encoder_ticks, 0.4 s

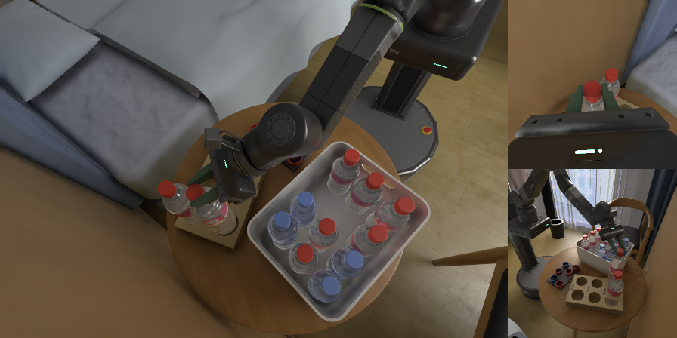R joints 10 62 63 -87 27 -75, 852 -241 989, 63 -56 -54, -67 -74 0, 33. Torso joints 483. Camera 899 -9 1450, -28 -32 -90, -54 83 -12
2159,2757,2766,1058,2351,1200,33,483

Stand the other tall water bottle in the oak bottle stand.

2161,2761,2767,1043,2350,1214,31,483
